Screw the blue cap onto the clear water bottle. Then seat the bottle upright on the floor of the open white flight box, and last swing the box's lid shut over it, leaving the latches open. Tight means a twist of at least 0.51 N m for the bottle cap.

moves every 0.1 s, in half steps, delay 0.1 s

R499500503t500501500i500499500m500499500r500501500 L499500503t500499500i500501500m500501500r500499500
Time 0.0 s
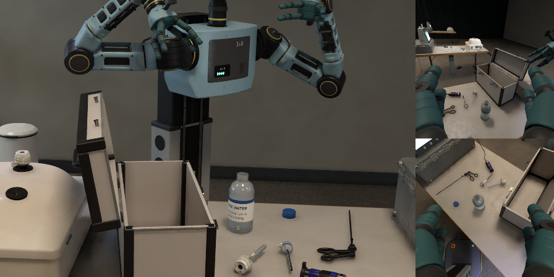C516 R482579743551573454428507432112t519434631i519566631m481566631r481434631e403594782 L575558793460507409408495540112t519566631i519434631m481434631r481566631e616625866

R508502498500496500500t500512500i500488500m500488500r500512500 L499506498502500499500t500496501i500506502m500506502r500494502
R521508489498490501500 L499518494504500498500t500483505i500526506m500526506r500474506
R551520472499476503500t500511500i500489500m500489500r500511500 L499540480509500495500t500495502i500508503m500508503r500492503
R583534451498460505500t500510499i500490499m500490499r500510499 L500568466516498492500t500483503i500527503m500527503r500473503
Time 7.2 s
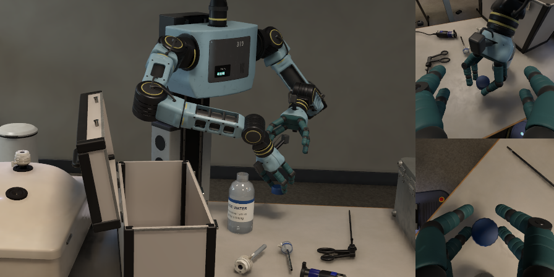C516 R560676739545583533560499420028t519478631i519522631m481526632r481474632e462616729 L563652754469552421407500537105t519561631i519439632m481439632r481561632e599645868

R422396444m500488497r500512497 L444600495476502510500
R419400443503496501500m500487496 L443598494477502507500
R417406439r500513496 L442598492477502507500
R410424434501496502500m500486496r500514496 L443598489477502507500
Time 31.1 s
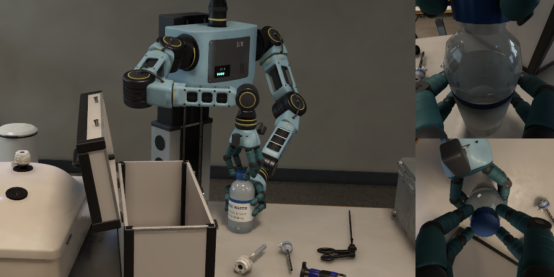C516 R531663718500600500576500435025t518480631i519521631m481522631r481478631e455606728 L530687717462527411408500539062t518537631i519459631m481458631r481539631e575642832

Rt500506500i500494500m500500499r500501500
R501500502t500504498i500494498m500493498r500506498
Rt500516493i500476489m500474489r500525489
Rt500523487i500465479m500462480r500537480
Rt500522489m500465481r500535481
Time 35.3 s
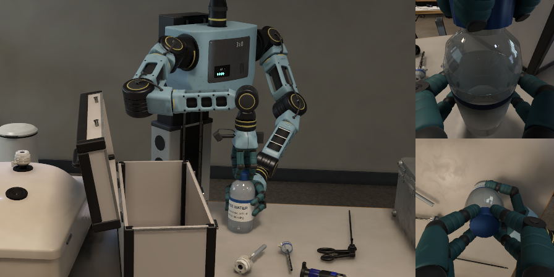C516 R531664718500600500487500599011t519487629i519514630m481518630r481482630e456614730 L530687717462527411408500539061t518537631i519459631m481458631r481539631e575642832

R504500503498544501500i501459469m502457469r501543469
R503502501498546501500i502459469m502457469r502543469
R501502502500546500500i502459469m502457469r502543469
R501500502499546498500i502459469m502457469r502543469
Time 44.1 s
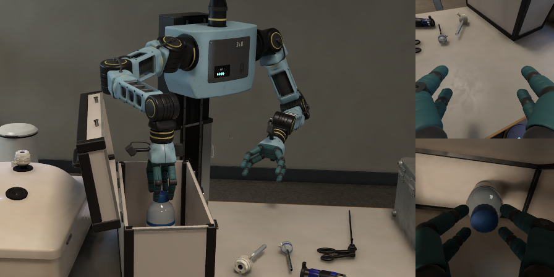C516 R476658665500600499472501596040t519472631i519528631m481528631r481472631e439599733 L548675756465551421409500540098t519557631i519443631m481443631r481557631e586654874

R487356500477494494500
R480348497467490492500
R475346495459488490500
R472346494454488490500
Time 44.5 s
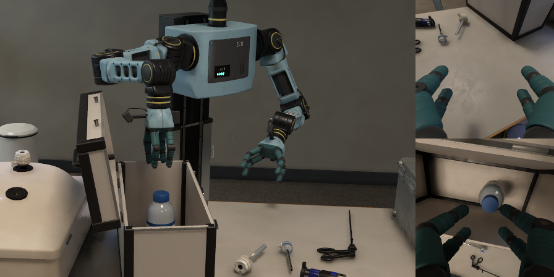C516 R474635664504599485469516594040t519472631i519528631m481528631r481472631e433594736 L548675757465551421409500540098t519557631i519443631m481443631r481557631e586654874

R470348495453488488500
R470348495451488487500
R470348495451488487500
R467350492451488487500
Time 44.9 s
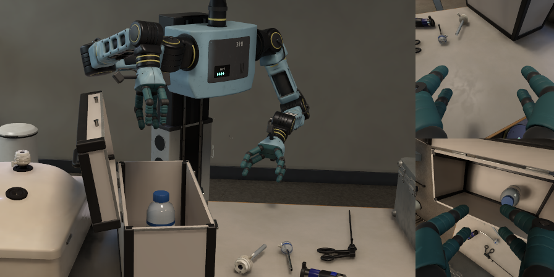C516 R468607662513589456464545582040t519472631i519528631m481528631r481472631e423588745 L548675756465551421409500540098t519557631i519443631m481443631r481557631e586654874

R454356490450486485500
R435374486449484484500e459496548
R401412483453482479500e449502567
R373454480459480476500e446510575
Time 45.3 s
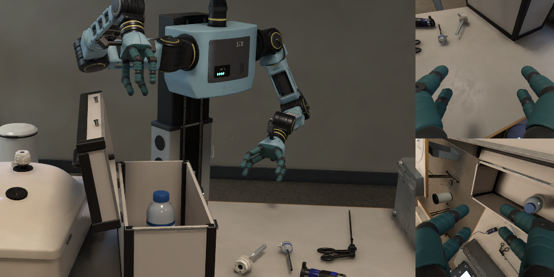C516 R461587659524574437463566565040t519472631i519528631m481528631r481472631e418587750 L548675756465551421409500540098t519557631i519443631m481443631r481557631e586654874

R353490477466480477500e454518573
R346512476470482477500e468526555
R344522477473482478500
R347526478473482478500
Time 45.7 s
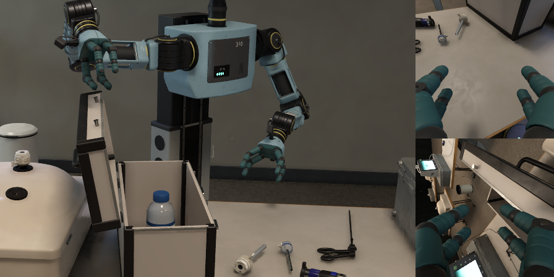C516 R438585655540557429466582546040t519472631i519528631m481528631r481472631e411589761 L547675757465551421409500540098t519557631i519443631m481443631r481557631e586654874

R352538479473482478500
R364554485470482477500
R398586494467484479500
R436616506465486480500
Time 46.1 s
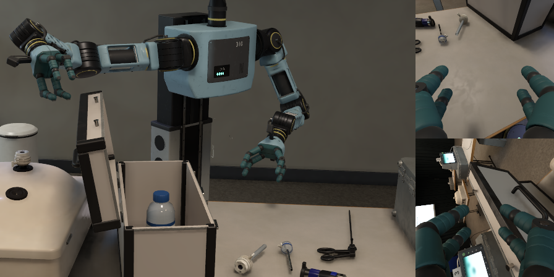C516 R414592651556539427474592529040t519472631i519528631m481528631r481472631e411593759 L548675757465551421409500540098t519557631i519443631m481443631r481557631e586654874

R474638516465490484500e498580514
R500644522468490485500e505590518
R516638523473492487500e510588511
R522622520477492490500e519574502
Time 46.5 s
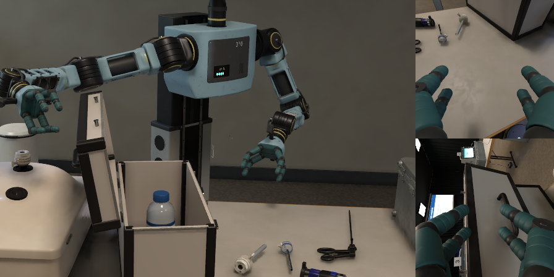C516 R409613653563518425483598509040t519472631i519528631m481528631r481472631e412605761 L548675757465551421409500540098t519557631i519443631m481443631r481557631e586654874

R517592516483494493500e520554492
R514560513488494495500
R507532510
R504512507
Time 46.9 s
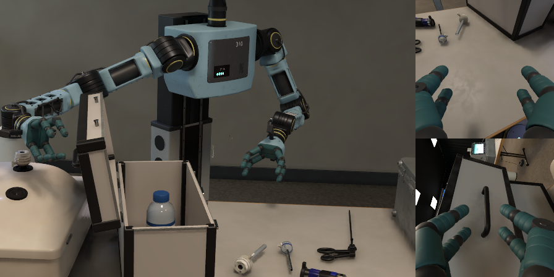C516 R412628655566507426488599498040t519472631i519528631m481528631r481472631e415615761 L548675756465551421409500540098t519557631i519443631m481443631r481557631e586654874

hold
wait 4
R502496504
hold
hold
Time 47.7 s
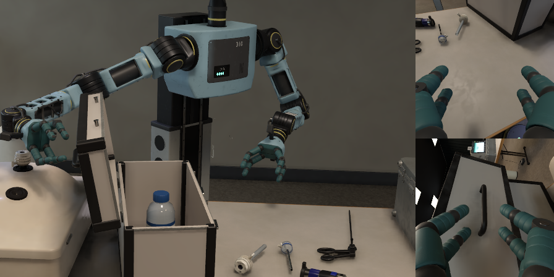C516 R412629655567507426488599498040t519472631i519528631m481528631r481472631e415616760 L548675757465551421409500540098t519557631i519443631m481443631r481557631e586654874

Ri500499500m500499500r500501500
R508498498t500504500i500495500m500495500r500505500
R520498490
R534498478t500504500
R543500469i500496499m500495499r500504499
R545500465t500510497i500484495m500484495r500515495
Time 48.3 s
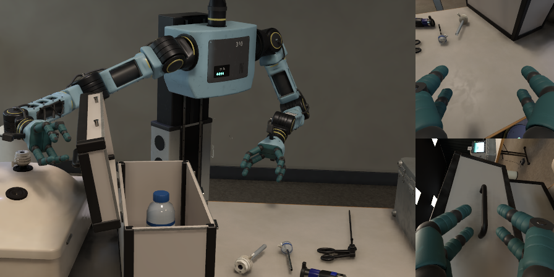C516 R414630653567507426488599498032t519475631i519524631m481524631r481476631e416616760 L548675757465551421409500540098t519557631i519443631m481443631r481557631e586654874

R539500466t500503500i500495499m500494499r500505499
R527500475t500509498i500487496m500487496r500513496
R519498484t500496502i500508503m500508503r500493503
R510498493m500508502
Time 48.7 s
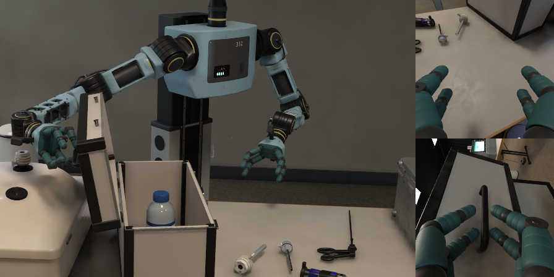C516 R421630647567507426488599498017t519481630i519515629m481514629r481485629e419616756 L548675756465551421409500540098t519557631i519443631m481443631r481557631e586654874

Rm500511503r500491503
Ri500505501m500506501
Rm500502500
hold
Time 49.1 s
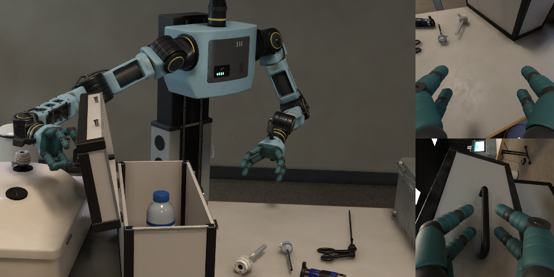C516 R422630646567507426488599498028t519478631i519522631m481522631r481478631e419616755 L548675757465551421409500540098t519557631i519443631m481443631r481557631e586654874

hold
Rt500505500i500495500m500495500r500505500
hold
Rt500505500i500495500r500505500
Rt500505500i500495500m500495500r500505500
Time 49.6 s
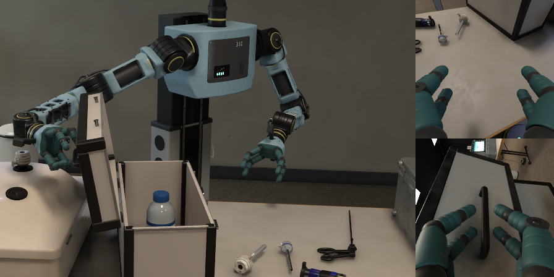C516 R422630646567507426488599498021t519482631i519519631m481519631r481482631e419616755 L548675757465551421409500540098t519557631i519443631m481443631r481557631e586654874

Rt500505500i500495500m500495500r500505500
Rt500505500i500495500m500495500r500505500
Rt500505500i500495500m500495500r500505500
Rt500505500i500495500m500495500r500505500
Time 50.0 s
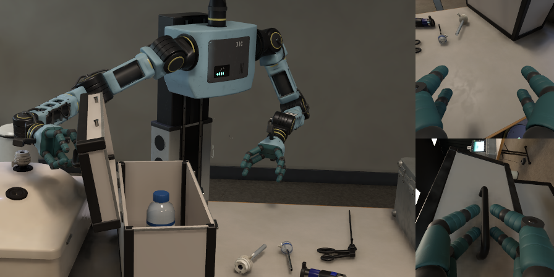C516 R422630646567507426488599498009t519488631i519513631m481513631r481487631e419616755 L548675757465551421409500540098t519557631i519443631m481443631r481557631e586654874

Rt500505500i500495500m500495500r500505500
Rt500505500i500495500m500495500r500505500
Rt500505500i500495500m500500499r500501500
Rt500501499i500499499m500498499r500502499
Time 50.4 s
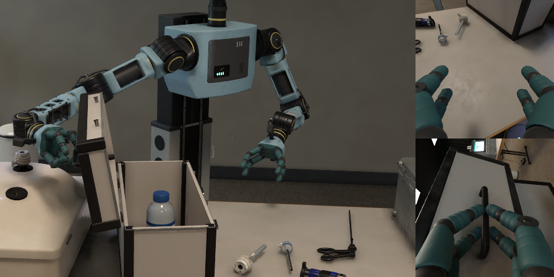C516 R422630646567507426488599498000t518493631i519508631m481511632r481490632e419616755 L548675757465551421409500540098t519557631i519443631m481443631r481557631e586654874

Rt500507496i500488494m500486494r500514494
Rt500517489i500473482m500470483r500529482
Rt500526481i500462468m500459468r500540467
Rt500522486i500468476m500466475r500534475
R496494506499500503500t500515491i500476484m500478485r500521486
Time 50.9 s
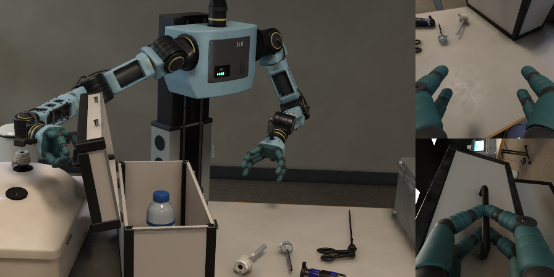C516 R424630645567507426488599498000t518496629i519506630m481504629r481498629e419616755 L548675757465551421408500540098t519557631i519443631m481443631r481557631e586654874

R502488508497498508500t500508495i500485491m500486491r500512492
R514478509498498517500t500501499i500494497m500495497r500503498
R529464512495500525500t500498500i500501499m500501499r500496500
R546452515495500534500t500498500m500500499
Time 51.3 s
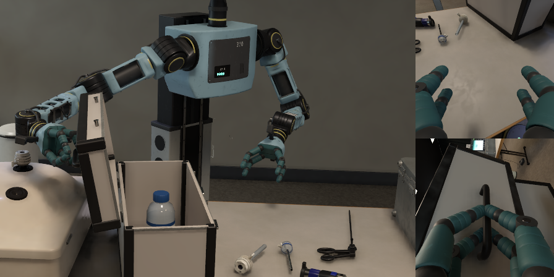C516 R424629646567510426482598497000t519494629i519506630m481509630r481497629e417615758 L547675756465551421409500541098t519557631i519443631m481443631r481557631e586654874

R558446517492500540500t500499500
R572446517492498545500m500495498r500497501
R582452519491498548500t500511495i500483491m500478489r500513493
R586460519492498549500t500522486i500469477m500464475r500527480
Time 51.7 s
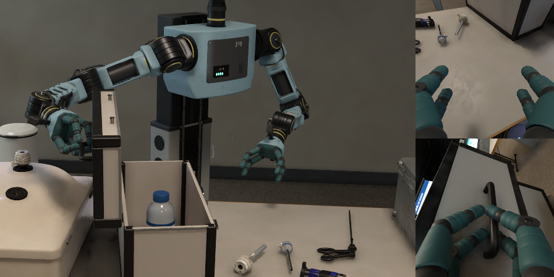C516 R433622647563523425460591494000t519493629i519507629m481511630r481497627e411611765 L547675756465551421409500540098t519557631i519443631m481443631r481557631e586654874

R586470519492500549500t500526481i500464468m500459466r500533471e481458516
R585480517492500549500t500520486i500471476m500466474r500527478
R585490517492500549500t500514491i500478484m500474482r500519486
R585498517492498549500t500507495i500487491m500483489r500510493
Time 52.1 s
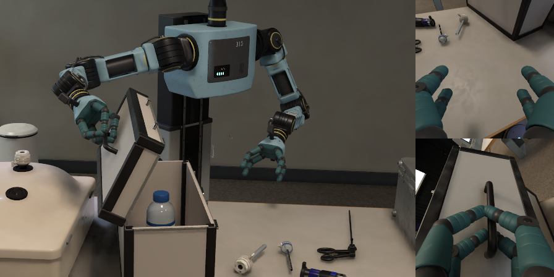C516 R447617650554536424435575490000t519495628i519505628m481508629r481499626e408603768 L548675757465551421409500540098t519557631i519443631m481443631r481557631e586654874

R582506519491498548500t500501499i500496497m500492495r500502498
R576512517492498545500t500495502i500505502m500502500r500493502
R566516515492500542500t500491504i500510504m500505503r500486504e508466480
R557516514492500538500t500492503m500506503r500487503e511482478
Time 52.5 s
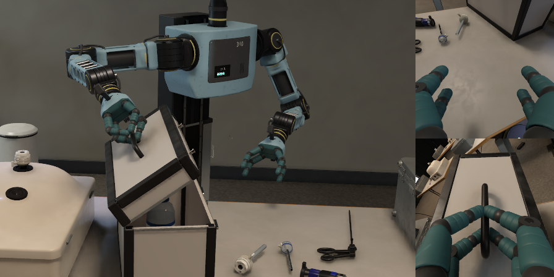C516 R460619652544545423419557487000t519493628i519506627m481508629r481495627e408596766 L548675756465551421409500540098t519557631i519443631m481443631r481557631e586654874

R548516511494500532500t500496502i500506503m500504503
R537520510497500529500i500502501m500500501r500497499
R533520508497500524500t500501500i500499500m500497500r500497500
R526516507497500520500t500498500i500502500m500496500
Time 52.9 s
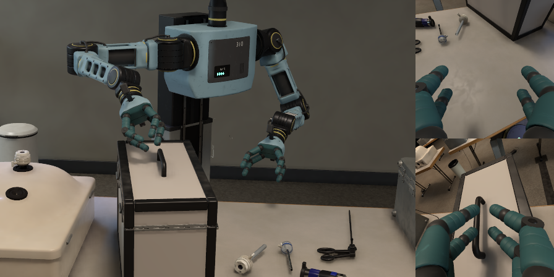C516 R469623654534551421408537485012t518486631i519514631m481512632r481481630e410593762 L547675757465551421409500541098t519557631i519443631m481443631r481557631e586654874

R521512505497500515500t500498500m500495500r500497501
R514508506498500510500t500499500i500501500m500499499r500498500
R510506506499500507500t500513494i500482491m500483490r500517493
R507504505498500505500t500524487i500465478m500468476r500535481
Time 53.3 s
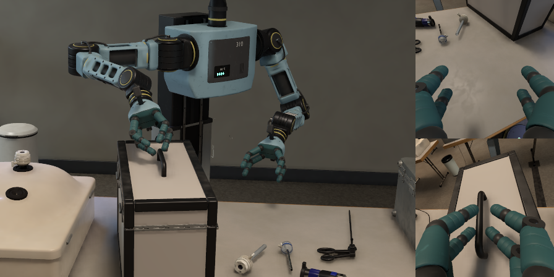C516 R472625654530552420406529484015t518485631i519515631m481508632r481478631e411593760 L548675756465551421409500540098t519557631i519443631m481443631r481557631e586654874

R506504504498500505500t500530481i500458467m500462466r500543471
R505504504500500504500t500520487i500471477m500467472r500537476
R505506506500500504500t500514492i500479485m500473481r500529484
R507508505t500507496i500487492m500480488r500520491
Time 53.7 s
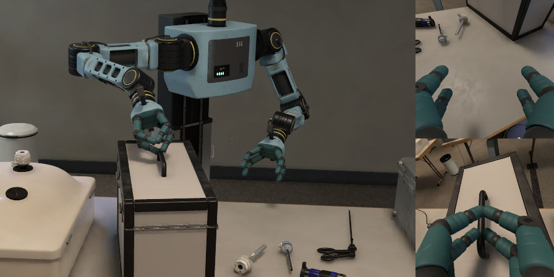C516 R473625654528552420405527484000t519494627i519503626m481503628r481486628e411593759 L548675757465551421409500540098t519557631i519443631m481443631r481557631e586654874

R507510505500500504500t500501499i500496497m500488494r500511496
R509512504t500495502i500505502m500497499r500502500
R509512504500500504500t500493503i500510503m500501500r500498501
R509512504m500499500
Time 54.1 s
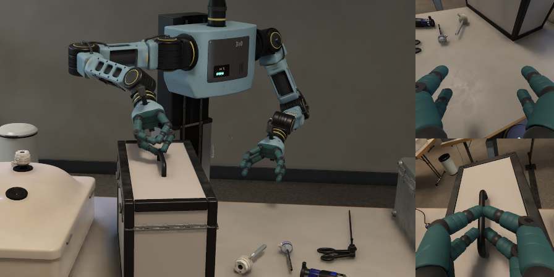C516 R473626654527553419404524484000t519491628i519506627m481505629r481484629e412593759 L547675757465551421409500540098t519557631i519443631m481443631r481557631e586654874

R510510502500500504500t500502499i500498499m500490496r500508498
R508504503t500516491i500477487m500472483r500526487
R507500505499500503500t500527483i500463472m500461468r500539474
R507500505499500503500t500523485i500468474m500461466r500537473
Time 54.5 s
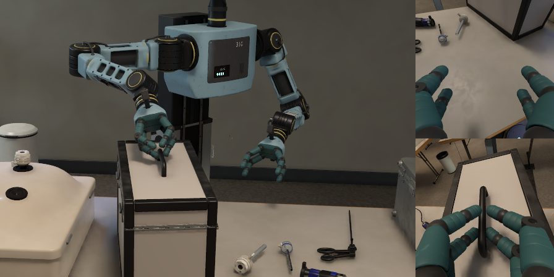C516 R474628654526554419404522484000t519492628i519506626m481506630r481486629e412593758 L548675756465551421409500540098t519557631i519443631m481443631r481557631e586654874

R505498504t500516491i500477483m500468475r500529482
R502494508t500510495i500485490m500479485r500516491
R501496506t500504498i500493496m500488491r500507496
Rt500497501i500502501m500496497r500498500
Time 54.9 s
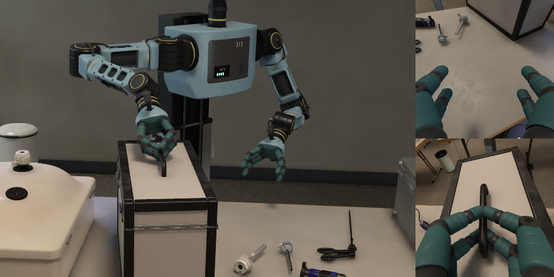C516 R475630654525554419403521484000t519493626i519503625m481501628r481492627e412593758 L548675756465551421409500540098t519557631i519443631m481443631r481557631e586654874

Rt500492503i500511504m500505501r500489502
Rt500492503m500505501r500489503
Rt500500501i500501500m500497498r500498500
Rt500516492i500478487m500478485r500521489
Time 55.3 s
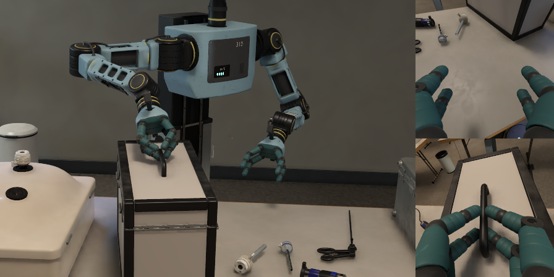C516 R475629654525553419404521484010t519486629i519512628m481506629r481483629e412593758 L548675757465551421409500540098t519557631i519443631m481443631r481557631e586654874

R499500503t500527483i500463472m500465469r500537474
Rt500524484i500467474m500466469r500534475
Rt500518489i500475481m500473476r500524483
Rt500512493i500483488m500480484r500516490
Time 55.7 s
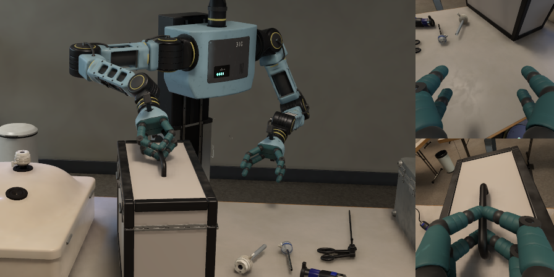C516 R475630654525554419404521484000t519494626i519503624m481500626r481492625e412593757 L547675756465551421409500540098t519557631i519443631m481443631r481557631e586654874

Rt500506497i500491494m500487491r500508495
Rt500499500i500499500m500496497r500499500
Rt500493503i500508504m500505502r500490504
Rt500492504i500511505m500508503r500487504
Rr500488504
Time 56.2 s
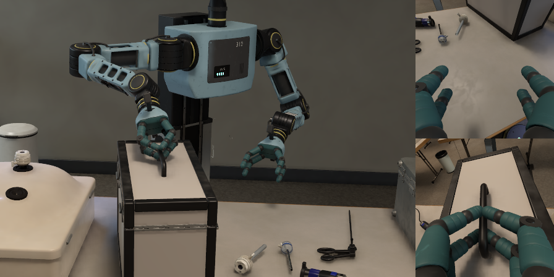C516 R475630654525554419404521484000t519491627i519505625m481502627r481490626e412593757 L548675756465551421409500540098t519557631i519443631m481443631r481557631e586654874

Rt500510496i500488493m500487492r500512494
Rt500524486i500469478m500469476r500533480
Rt500528482i500463471m500464469r500539473
Rt500519488i500474480m500472476r500525482
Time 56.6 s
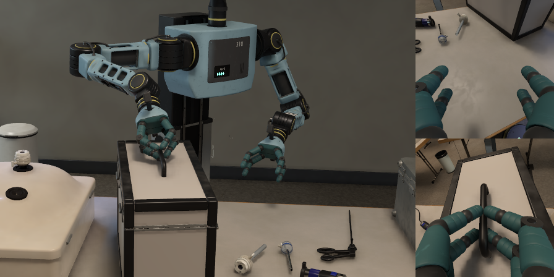C516 R475630654525554419403521484000t518493627i519504624m481501626r481491625e412593758 L548675756465551421409500540098t519557631i519443631m481443631r481557631e586654874

R501492506t500512493i500482488m500480485r500516490
Rt500506497i500490494m500488492r500508496
Rt500500499i500498499m500496497r500499500
Rt500494503i500507504m500505502r500491504
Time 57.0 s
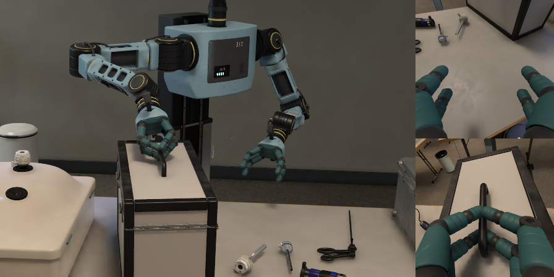C516 R475630654525554419404521484000t518493627i519503624m481501626r481491625e412593758 L548675756465551421409500540098t519557631i519443631m481443631r481557631e586654874

Rt500491504i500512505m500510504r500485505
hold
Rt500507497i500493496m500491495r500507497
Rt500522488i500472482m500471480r500530483
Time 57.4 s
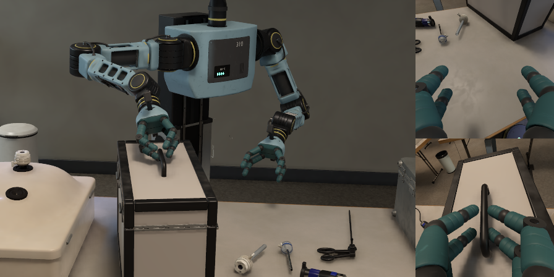C516 R475629655525553419404521484010t518486630i519512628m481508628r481480629e412593758 L548675757465551421409500540098t519557631i519443631m481443631r481557631e586654874

Rt500529481i500463471m500463468r500540472
Rt500520486i500472477m500469472r500530478
Rt500515490i500479484m500477481r500520487
Rt500509495i500487491m500484488r500512493
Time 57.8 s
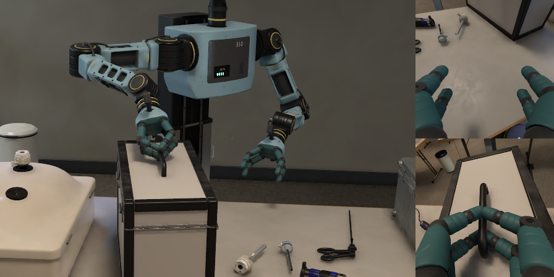C516 R475630654525554419404521484000t518494626i519503623m481500625r481492624e412593758 L548675756465551421409500540098t519557631i519443631m481443631r481557631e586654874

Rt500503498i500495497m500492494r500504498
Rt500497502i500503502m500501500r500495502
Rt500491504i500512505m500509504r500486505
Rt500491504i500512505m500510504r500485505
Rt500498501i500503502m500501501r500495502
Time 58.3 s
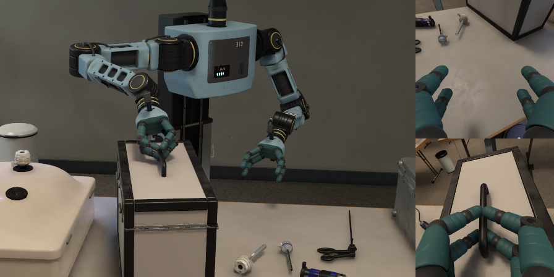C516 R475630654525553419404521484000t518490628i519506625m481503626r481488626e412593758 L548675756465551421409500540098t519557631i519443631m481443631r481557631e586654874

Rt500515493i500481490m500479488r500520491
Rt500528483i500464474m500464472r500538476
Rt500526483i500466473m500465470r500537475
Rt500518488i500475480m500473477r500524483
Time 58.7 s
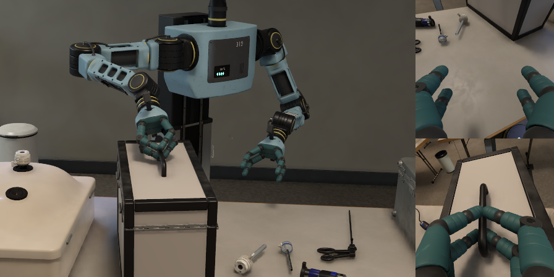C516 R475630654525554419404521484000t518493626i519503624m481500625r481492624e412593758 L548675756465551421409500540098t519557631i519443631m481443631r481557631e586654874

Rt500512493i500482488m500481485r500516490
Rt500507497i500490494m500488491r500508496
Rt500501500i500499499m500496497r500499500
Rt500494503i500508504m500504502r500491504
Rt500491503i500512505m500510504r500485505
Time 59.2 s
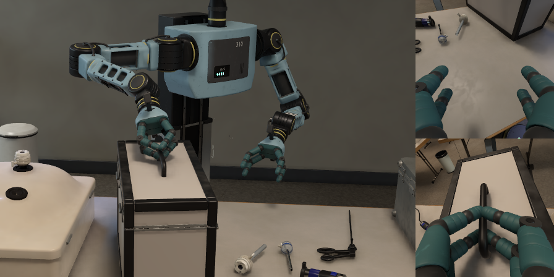C516 R475630654525554419404521484000t518492627i519503624m481501626r481491624e412593758 L548675756465551421409500540098t519557631i519443631m481443631r481557631e586654874

Rt500492503
Rt500506497i500492496m500491495r500507497
Rt500522489i500472482m500472480r500530484
Rt500529482i500462471m500463468r500540473
